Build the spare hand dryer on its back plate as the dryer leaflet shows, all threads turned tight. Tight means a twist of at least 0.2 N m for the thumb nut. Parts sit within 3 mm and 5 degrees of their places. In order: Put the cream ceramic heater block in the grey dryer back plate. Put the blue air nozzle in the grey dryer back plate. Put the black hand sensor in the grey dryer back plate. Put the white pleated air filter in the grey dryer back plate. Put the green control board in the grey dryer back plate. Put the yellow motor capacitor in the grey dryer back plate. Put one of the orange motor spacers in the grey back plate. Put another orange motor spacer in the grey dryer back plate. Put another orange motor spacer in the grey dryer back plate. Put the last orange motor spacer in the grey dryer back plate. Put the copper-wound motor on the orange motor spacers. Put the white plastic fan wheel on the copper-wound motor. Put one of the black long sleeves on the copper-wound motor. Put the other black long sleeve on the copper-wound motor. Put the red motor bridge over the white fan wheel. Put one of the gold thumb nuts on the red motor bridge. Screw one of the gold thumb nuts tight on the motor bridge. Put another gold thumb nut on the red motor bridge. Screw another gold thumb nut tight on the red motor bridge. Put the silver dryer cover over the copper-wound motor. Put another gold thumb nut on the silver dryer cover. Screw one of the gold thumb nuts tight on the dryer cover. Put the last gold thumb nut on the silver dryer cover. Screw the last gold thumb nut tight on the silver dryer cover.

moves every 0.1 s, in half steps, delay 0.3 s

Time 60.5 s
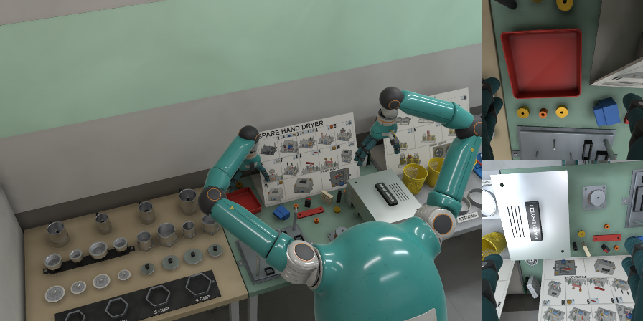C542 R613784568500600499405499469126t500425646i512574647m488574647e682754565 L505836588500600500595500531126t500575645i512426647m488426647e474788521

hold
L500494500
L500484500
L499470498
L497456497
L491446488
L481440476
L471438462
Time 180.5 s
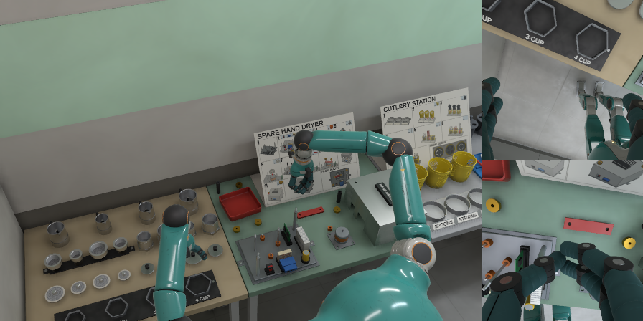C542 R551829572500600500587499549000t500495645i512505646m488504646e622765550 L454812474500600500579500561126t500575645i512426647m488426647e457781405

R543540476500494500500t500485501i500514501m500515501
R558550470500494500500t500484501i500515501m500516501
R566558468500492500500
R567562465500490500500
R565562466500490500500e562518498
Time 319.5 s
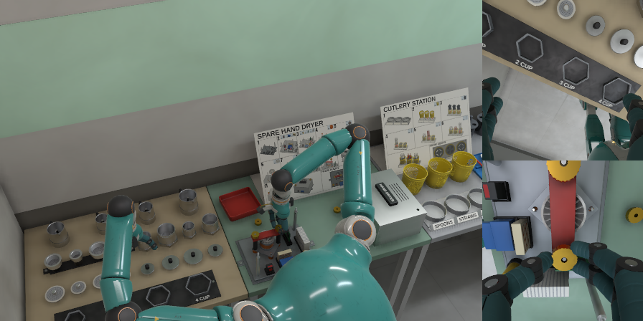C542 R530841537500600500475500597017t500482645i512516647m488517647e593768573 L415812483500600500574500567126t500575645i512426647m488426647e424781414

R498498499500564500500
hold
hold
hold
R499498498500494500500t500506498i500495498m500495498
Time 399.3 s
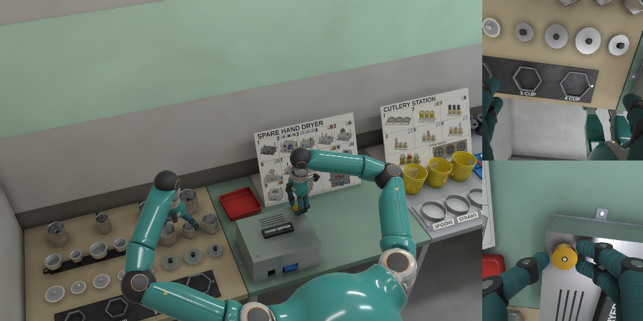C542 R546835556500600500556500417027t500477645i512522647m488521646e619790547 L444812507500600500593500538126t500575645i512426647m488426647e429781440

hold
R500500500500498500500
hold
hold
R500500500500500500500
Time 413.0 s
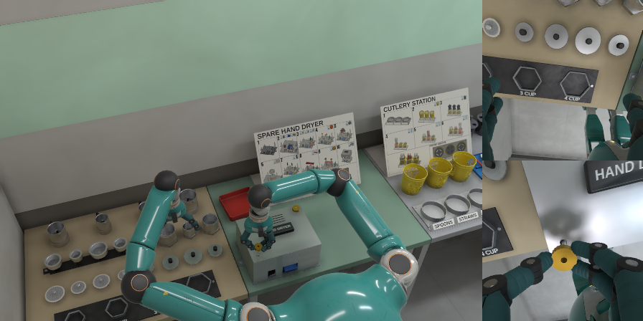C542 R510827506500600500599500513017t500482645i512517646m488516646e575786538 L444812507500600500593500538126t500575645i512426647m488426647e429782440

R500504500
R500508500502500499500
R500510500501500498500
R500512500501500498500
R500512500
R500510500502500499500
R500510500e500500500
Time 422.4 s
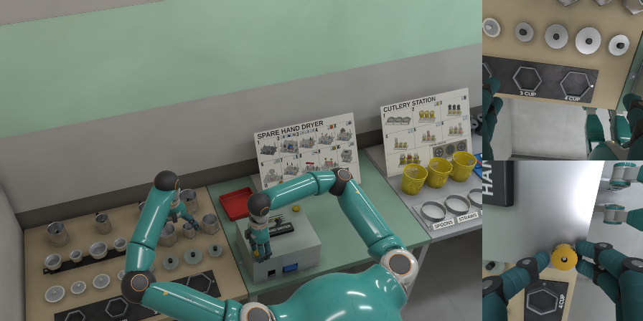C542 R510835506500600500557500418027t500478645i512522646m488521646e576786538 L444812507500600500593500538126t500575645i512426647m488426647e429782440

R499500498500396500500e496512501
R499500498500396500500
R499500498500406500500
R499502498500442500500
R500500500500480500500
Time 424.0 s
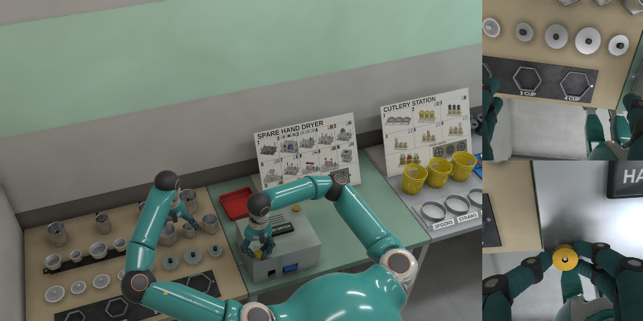C542 R510835505500600500596500528021t500482646i512520647m488520647e574793539 L444812507500600500593500538126t500575645i512426647m488426647e429781440

R501500502500608500500t500510496i500491497
R501500502500610500500t500509497i500492497m500493498e508478498
R501498502500610500500t500510496i500491497
R500498500500610500500
R502500499500610500500e507478496
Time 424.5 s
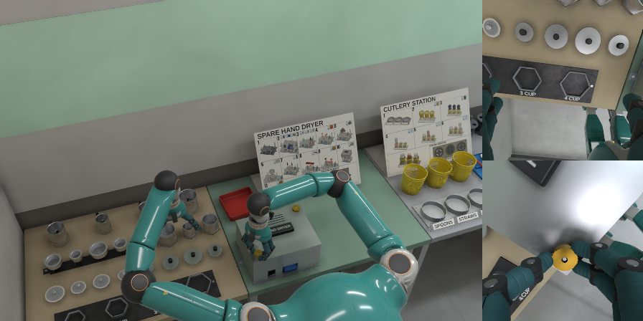C542 R510835506500600500579500438018t500482645i512517646m488517646e576788538 L444812507500600500593500538126t500575645i512426647m488426647e429781440

R502500499500608500500
R502498499500608500500t500509496i500492497m500494498
R502500499500608500500t500510496i500491497m500493498e509474494
R501500498500610500500t500507498i500494499m500496499
R501498498502608499500t500508497i500494498m500495498
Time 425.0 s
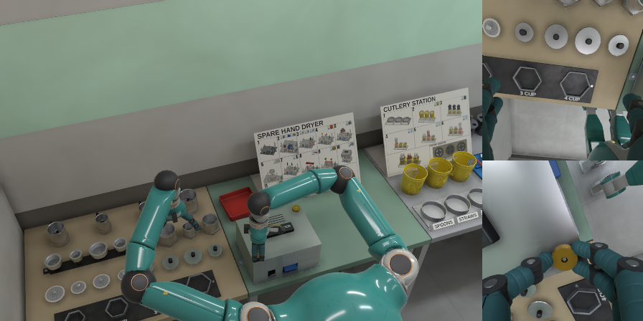C542 R510835506500600500497500400018t500482645i512517646m488517646e577782538 L444812507500600500593500538126t500575645i512426647m488426647e429781440

R501498498502608499500t500510496i500493497m500494498e506472490
R501500498500608500500t500511496i500492497m500493498
R499500496501610502500e505472488
R499500496500610500500
R499498496500610500500e502468483
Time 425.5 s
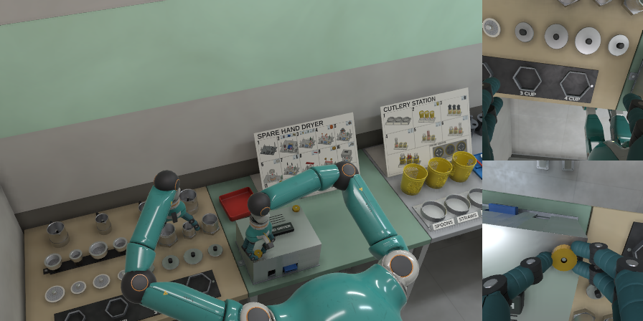C542 R511835506501600500408501460018t500482645i512517646m488517646e579776535 L444812507500600500593500538126t500575645i512426647m488426647e429782440

R499500496500608500500
R499500496500608500500
R497500497500608500500e501470481
R497500497500610500500
R497500497500610500500
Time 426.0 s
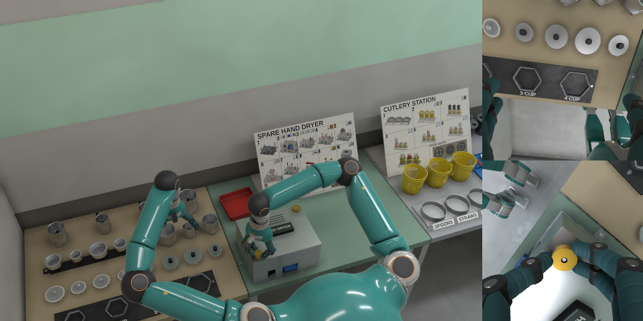C542 R511835506501600500419500559018t500482645i512517646m488517646e580768532 L444812507500600500593500538126t500575645i512426647m488426647e429781440

R498500499500608500500e499468473
R498500499502608499500
R498500499502608499500
R498500499500602500500e497472474
R498500499500564500500
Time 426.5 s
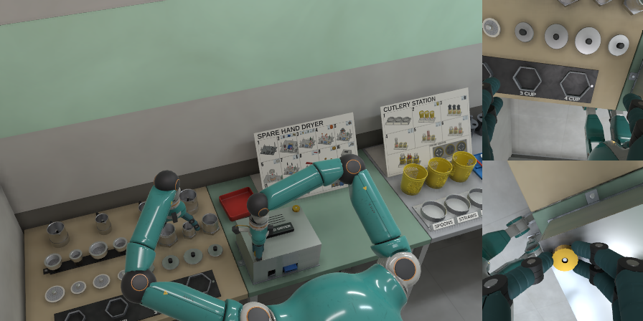C542 R511835506501600500510500599018t500482645i512517646m488518646e580760526 L444812507500600500593500538126t500575645i512426647m488426647e429782440

hold
hold
hold
R499500498501494502500t500507497i500493498m500494498
R499500498501484502500t500502499i500498499m500498499
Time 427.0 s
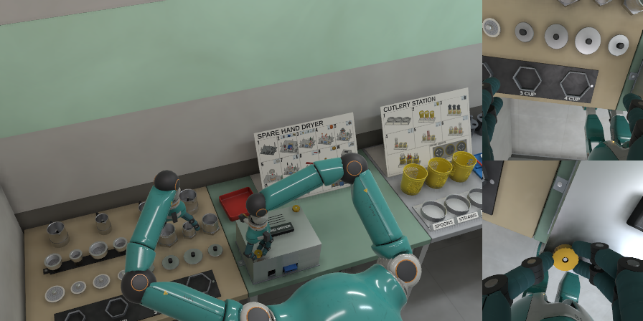C542 R510835506501600500572499570018t500483645i512518646m488518646e579754520 L444812507500600500593500538126t500575645i512426647m488426647e429782440

R499500498498448501500t500499500i500501500m500501500
R500500500498408499500t500498500i500502500m500502500e501528527
R501500502498392501500t500496500i500502500m500503500
R500498500498388501500t500497500
R502500499498388501500e500530523
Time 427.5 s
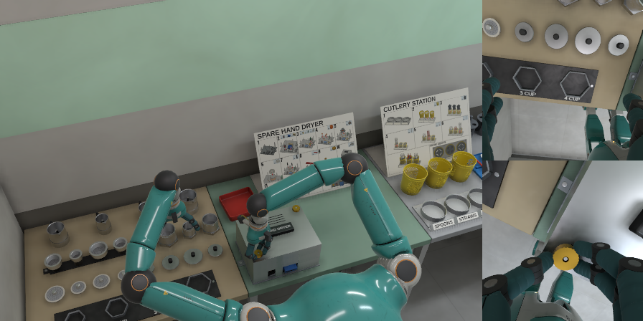C542 R510835505501600500558500581020t500483645i512520647m488519647e580756522 L444812507500600500593500538126t500575645i512426647m488426647e429782440

R502500501500390500500
R502500501500392500500
R502500501498392501500t500499500e499530519
R501500502498390501500
R501498502500390500500t500499501
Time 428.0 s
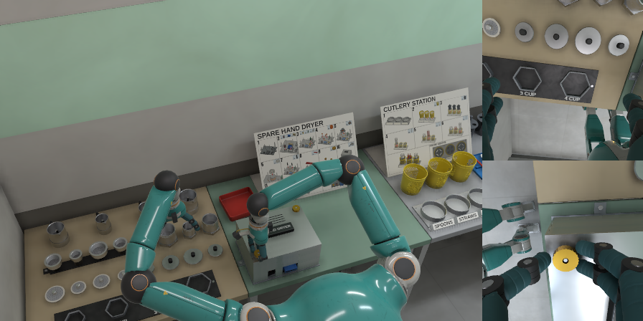C542 R511835505501600499459501591026t500479645i512522647m488522647e580764529 L444812507500600500593500538126t500575645i512426647m488426647e429782440

R501500502500390500500t500499501e495528514
R501500502498392501500
R501500502498390501500e494524510
R499500502500390500500
R498500501500390500500
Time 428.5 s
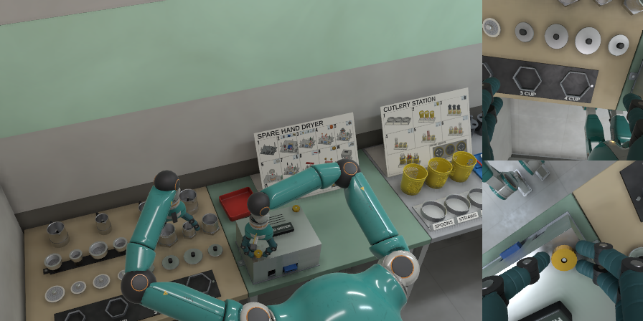C542 R511835506501600500401501511027t500477645i512522647m488522647e579773534 L444812507500600500593500538126t500575645i512426647m488426647e429782440

R498500501500390500500e493522506
R498500501500392500500
R498500501500392500500
R498500501500390500500e493520504
R498500501500390500500
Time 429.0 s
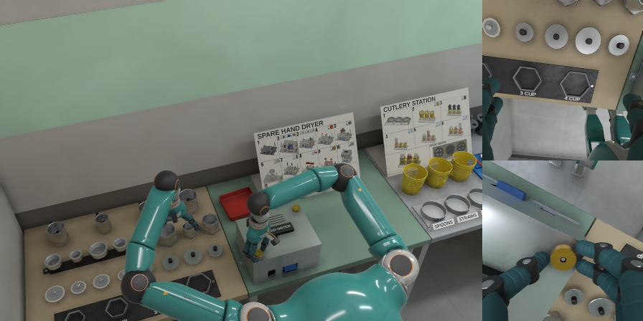C542 R511835506501600500433500426027t500477646i512522647m488522647e578780537 L444812507500600500593500538126t500575645i512426647m488426647e429782440

R500500500500390500500
R500500500500392500500e495520503
R498500499500392500500
R498500499500390500500e494516502
R499500498500390500500
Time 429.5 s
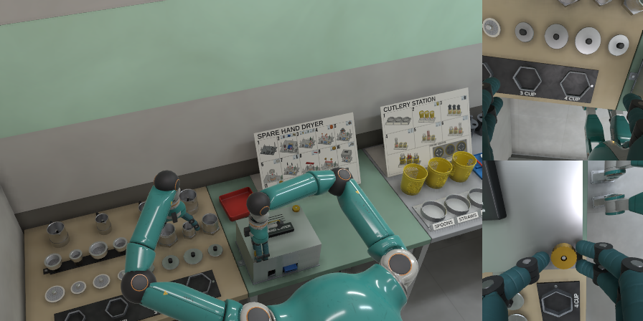C542 R510835506501600500540500408027t500477646i512522647m488522647e576786538 L444812507500600500593500538126t500575645i512426647m488426647e429782440

R501500498500390500500
R501500498500390500500e496512501
R499500498500398500500
R499500498500436500500
hold
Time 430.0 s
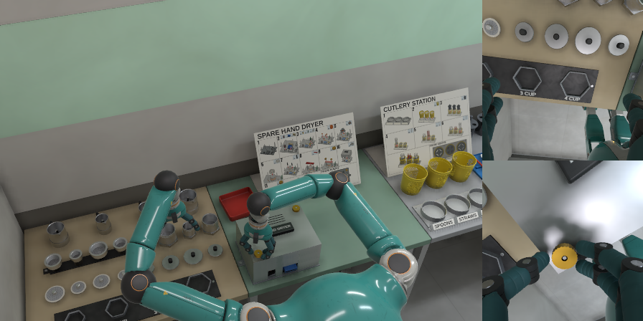C542 R510834506500600500598500478027t500477646i512522647m488522647e574791539 L444812507500600500593500538126t500575645i512426647m488426647e429781440

hold
hold
R501500502500504500500t500505500i500494500m500495500
R501500502500508500500
R500500500500512500500t500506500i500494500m500495500
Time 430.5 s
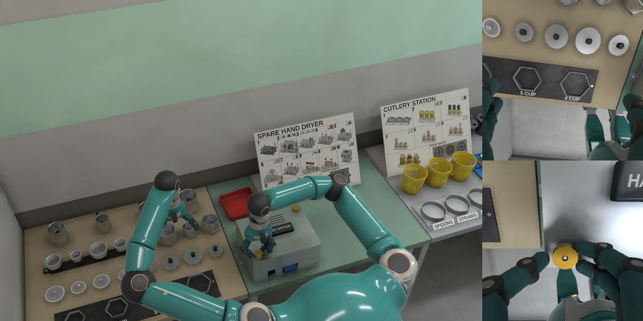C542 R510835505500600500593500537027t500477646i512522647m488522647e574793539 L444812507500600500593500538126t500575645i512426647m488426647e429781440

R500500500500518500500t500501500i500498500m500499500
R498500501500552500500t500505498i500496498m500496499
R498500501500590500500t500510496i500492497m500493497e504486499
R498500501500606500500t500512495i500490496m500490496
R501500502500608500500e506482498
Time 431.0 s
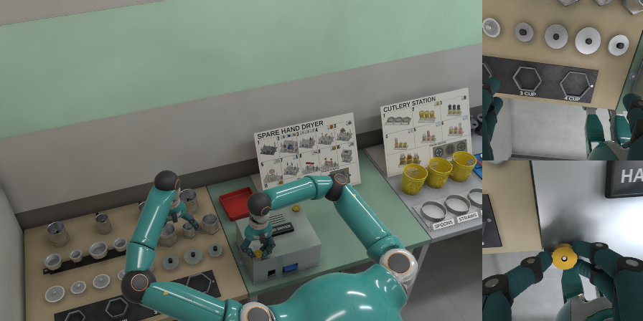C542 R510834505500600500596500528020t500481646i512518647m488519647e574793539 L444812507500600500593500538126t500575645i512426647m488426647e429781440

R501500502501608502500t500512495i500489496
R501498502501608502500t500511496
R501498502498608501500e508478498
R500500500498610501500
R500500500500610500500
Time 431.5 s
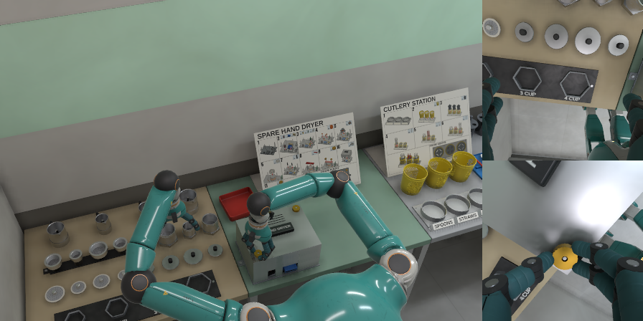C542 R510835506500600501578500438018t500482645i512517647m488517646e575789539 L444812507500600500593500538126t500575645i512426647m488426647e429782440

R500498500500610500500e507474494
R500498500500608500500
R502498499500608500500
R502500499501610502500
R502500499501610502500e506474492
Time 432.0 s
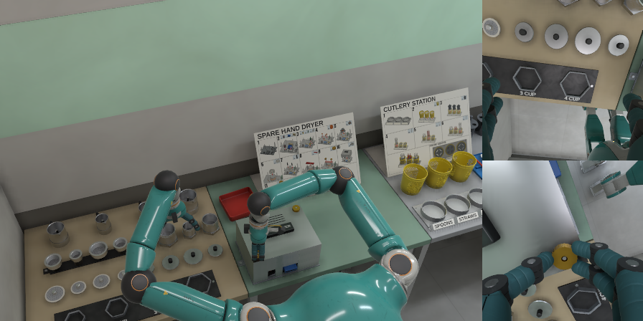C542 R510835506500600500486500401017t500482645i512517646m488517646e577783538 L444812507500600500593500538126t500575645i512426647m488426647e429782440

R499498498500610500500
R499500498500608500500e503472489
R499500498500608500500
R499500498500610500500
R499500498499610502500e507468486
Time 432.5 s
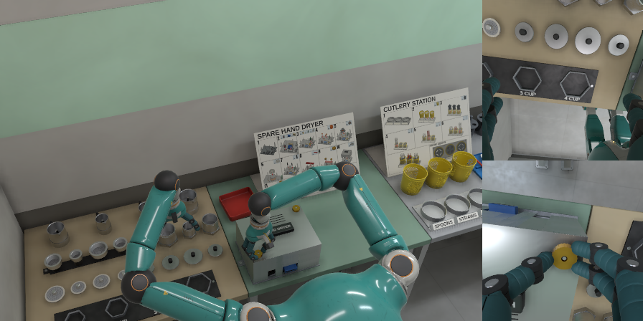C542 R511835506500600501408500461017t500482645i512517646m488517646e579777536 L444812507500600500593500538126t500575645i512426647m488426647e429782440

R499500498501610502500
R499500496500608500500
R499500496500608500500
R499500498500610500500e503468481
R498500499500610500500
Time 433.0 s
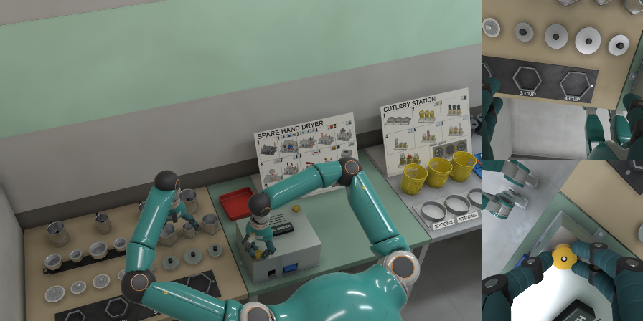C542 R511835506500600500420500560017t500482645i512517646m488516646e580769532 L444812507500600500593500538126t500575645i512426647m488426647e429781440

R498500499501608502500
R498500499501608502500e502468475
R498500499500608500500
R498500499500602500500
R498500499500562500500
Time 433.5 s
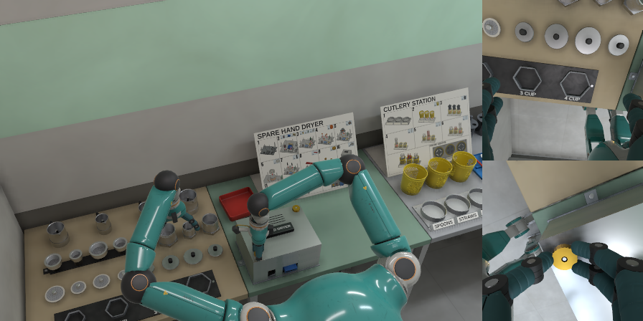C542 R511835506500600500510500599017t500482645i512517646m488517646e580761527 L444812507500600500593500538126t500575645i512426647m488426647e429781440

R499500498500522500500
Re500494494
hold
hold
R499500498500494500500t500509497i500492498m500494499
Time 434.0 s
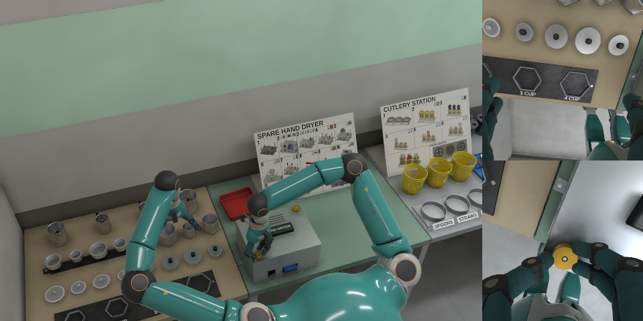C542 R510835506500600500571500570017t500483645i512517646m488517646e580756523 L444812507500600500593500538126t500575645i512426647m488426647e429782440

R499500498500484500500t500503499i500497499m500498499
R499500498500450500500t500499500i500501500m500501500
R501500498500414500500t500497500i500502500m500502500e502524522
R500500500500400500500t500496500i500502500m500503500
R500500500500398500500i500501499
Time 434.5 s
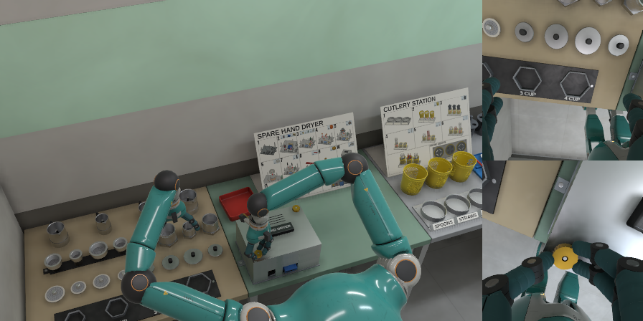C542 R510835506500600500568500573018t500483645i512518647m488517646e580756522 L444812507500600500593500538126t500575645i512426647m488426647e429782440

R502500499500398500500e500528523
R502500501500396500500
R502500501500398500500e498526517
R502502501499398498500
R501500502500398500500
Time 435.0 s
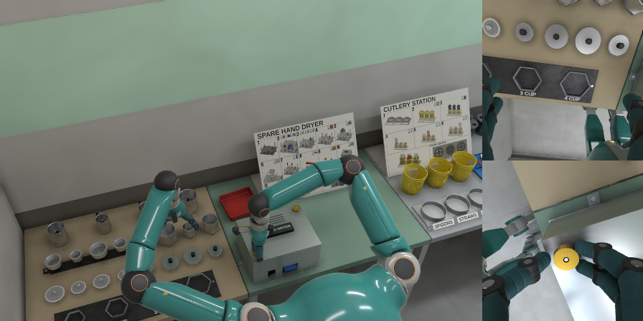C542 R511835505500600500485500599026t500478645i512521646m488521646e580763529 L444812507500600500592500538126t500575645i512426647m488426647e429782440

R501500502500398500500t500499500e497524513
R501500502500398500500
R501500502500398500500
R499500502499398498500e494526510
R498500501500398500500
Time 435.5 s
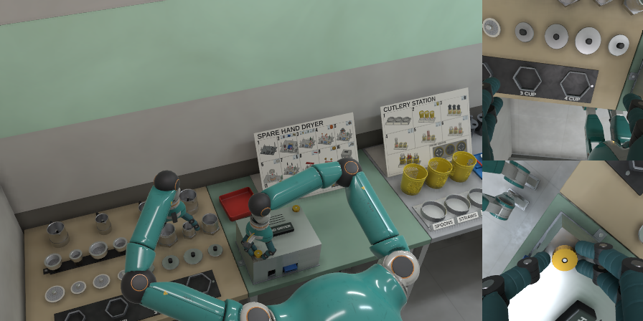C542 R511835505500600500414500552026t500478645i512521646m488521646e580771533 L444812507500600500593500538126t500575645i512426647m488426647e429781440

R500500500500398500500m500501500e496520507
R501500502502398499500
R498500501500398500500
R498502501500398500500e495520505
R498500501500398500500
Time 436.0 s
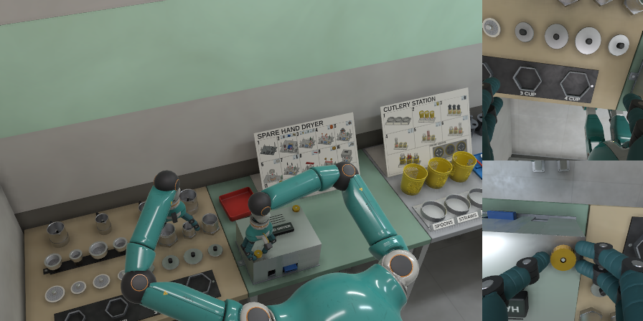C542 R511835506500600500414500450027t500477645i512521646m488521646e579778536 L444812507500600500593500538126t500575645i512426647m488426647e429781440

R498500501500396500500
R498500501500398500500
R498500501502398499500e494514502
R498500501502398499500
R499500498500398500500
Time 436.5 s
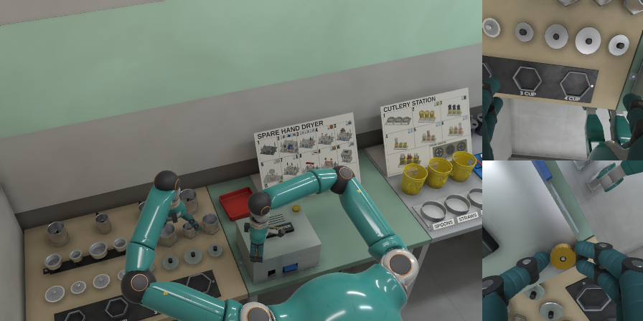C542 R510835506500600500493500400027t500477645i512521646m488522646e577784538 L444812507500600500593500538126t500575645i512426647m488426647e429781440

R499502498500396500500e494516502
R499500498500396500500
R499500498500398500500
R500500500500398500500
R499500498500398500500e496512501
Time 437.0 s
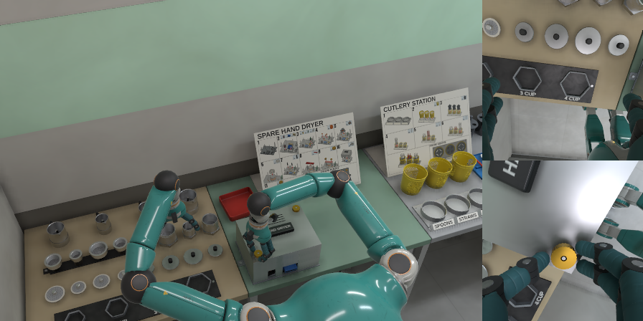C542 R510835506500600500579500438027t500477645i512521646m488522646e575789539 L444812507500600500593500538126t500575645i512426647m488426647e429781440

R499500498500406500500
R499500498500440500500
hold
hold
hold
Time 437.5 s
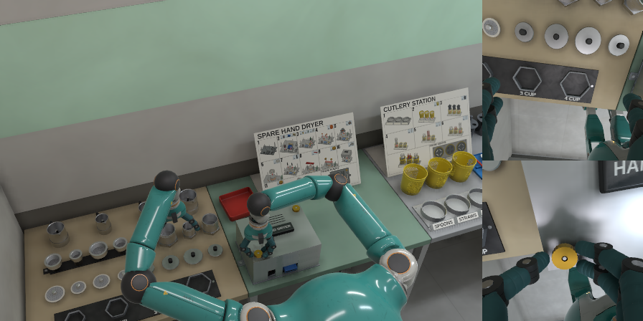C542 R510835505500600500596500528027t500477645i512521646m488522646e574793539 L444812507500600500593500538126t500575645i512426647m488426647e429782440

R500500500500504500500t500505500i500496500m500495500
R500500500500508500500
R501500502500510500500t500505500i500499500
R500500500500518500500t500502500i500501500m500495500
R498500501500552500500t500502499i500498499m500499499
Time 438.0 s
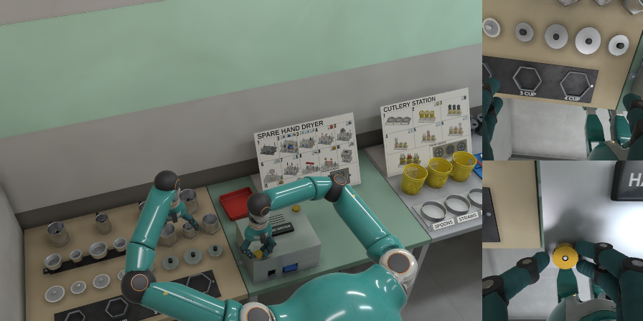C542 R510835505500600500593500536026t500478645i512521646m488521646e574794539 L444812507500600500593500538126t500575645i512426647m488426647e429782440

R498500501500590500500t500507497i500494498m500496498e510468497
R499500502500606500500t500509497i500492498m500495498e515452496
R501500502500608500500m500493498
R501498502500608500500t500509497i500492498m500492498e505476497
R501500502500610500500t500510496m500491497
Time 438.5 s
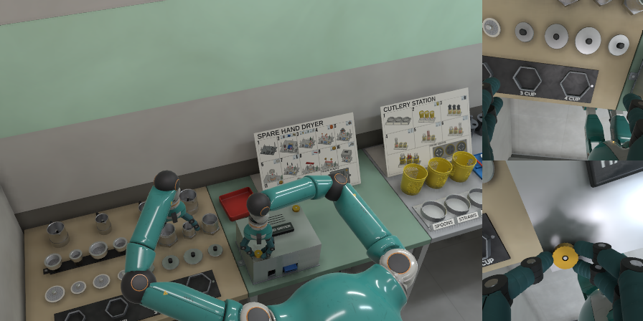C542 R510835505500600500600500495019t500482645i512520646m488518646e575791539 L444812507500600500593500538126t500575645i512426647m488426647e429781440

R501500502500610500500e507474494
R502500499500608500500
R502498499500608500500m500493498
R502498499500608500500e509474494
R502500499500610500500
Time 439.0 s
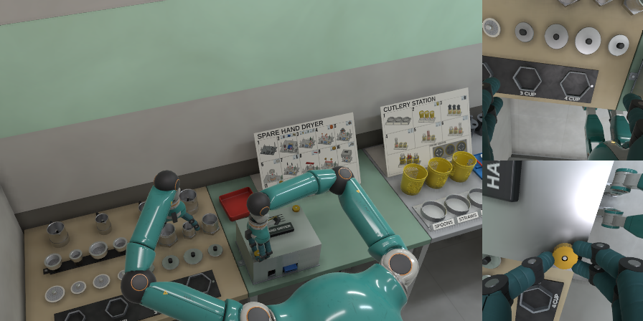C542 R510835506500600500547500412017t500483645i512518646m488517646e577783537 L444812507500600500593500538126t500575645i512426647m488426647e429781440

R502500499500610500500
R501498498498608501500
R501500498498608501500
R501500496500608500500
R501500496500608500500
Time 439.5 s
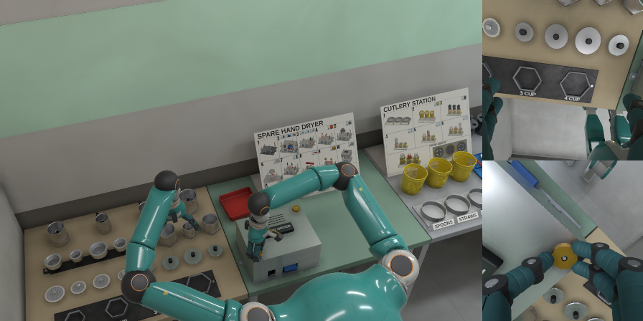C542 R511835506500600500448500415018t500482645i512518646m488517646e579777536 L444812507500600500593500538126t500575645i512426647m488426647e429781440

R499500496500608500500e505470486
R499500496500610500500
R499500496500610500500
R499500496500610500500e503468481
R499500496500608500500
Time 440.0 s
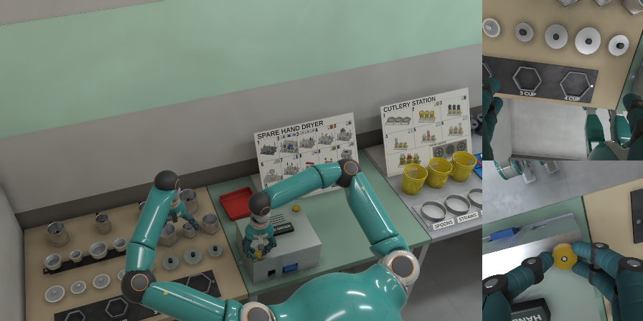C542 R511835506500600500400500500018t500482645i512518646m488517646e580771533 L444812507500600500593500538126t500575645i512426647m488426647e429781440

R497500497500608500500
R497500497500610500500e498468476
R497500497500610500500
R497500497500608500500
R497500497500608500500e497488488
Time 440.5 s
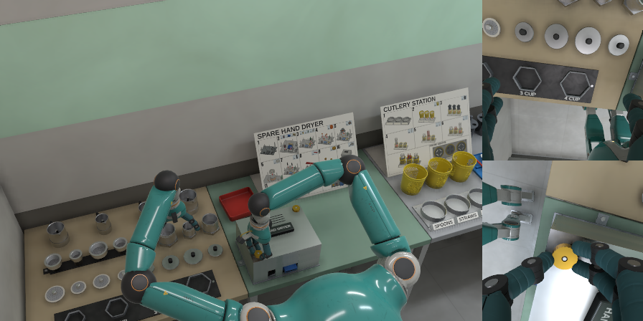C542 R511835506500600500450500587017t500483645i512518646m488517646e580763529 L444812507500600500593500538126t500575645i512426647m488426647e429782440

R496500499500608500500e496494493
R496500499500602500500
R498500499502564499500
R500500500500522500500
R500500500
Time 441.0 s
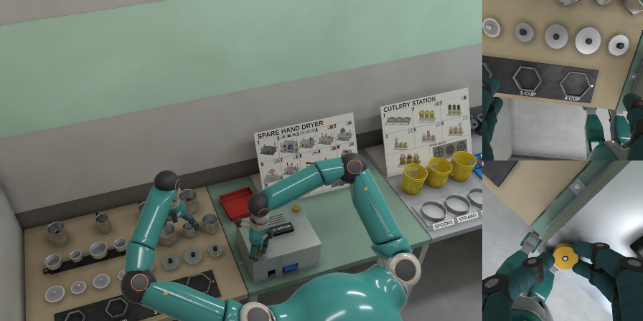C542 R510835505500600499549500587017t500483645i512518646m488517646e580757524 L444812507500600500593500538126t500575645i512426647m488426647e429781440

hold
Rt500507497i500494498m500494498
R500500500500496500500t500502499i500498499m500498499
R500500500500484500500t500499500i500501500m500501500
R500500500500448500500t500498500i500502500m500502500
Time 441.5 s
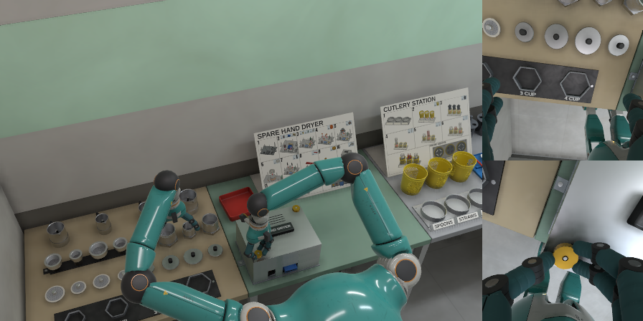C542 R510835505500600500572500570017t500483645i512519646m488517646e580756522 L444812507500600500593500538126t500575645i512426647m488426647e429781440

R500500500500412500500t500497500i500503500m500503500
R502502499500396500500e500528523
R502500499500394500500
R502500499501392502500t500499500i500499500m500501500
R502500501500392500500t500499500i500499500e501528520
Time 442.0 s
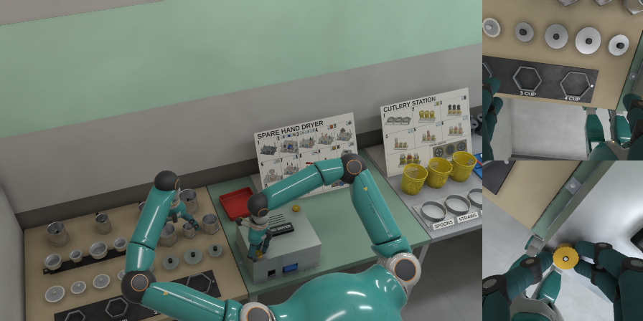C542 R510835505500600500540500591023t500481645i512522646m488520647e580759526 L444812507500600500593500538126t500575645i512426647m488426647e429781440

R501500502500392500500t500499500
R500500500500392500500t500499500e498526515
R501502502500392500500t500499500
R501500502500392500500
R501500502500392500500t500499500e497524511
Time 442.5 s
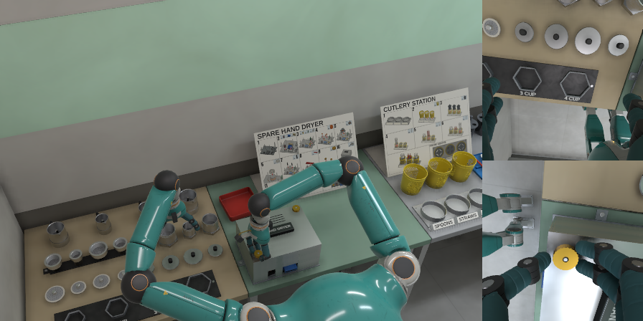C542 R511835505500600500443500582026t500479645i512522646m488522647e580767531 L444812507500600500593500538126t500575645i512426647m488426647e429781440

R501500502500392500500
R501500502500392500500
R499500502500394500500e496524509
R498500501500392500500
R498500501500392500500
